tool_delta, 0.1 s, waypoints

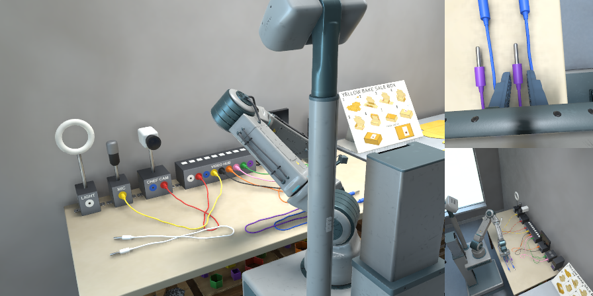R 351 686 1212, 38 91 17, 41 0 -91, 22. Base. Camera 703, -2 35 94, 100 6 0

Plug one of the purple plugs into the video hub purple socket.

R500500503500498500478 B500500500
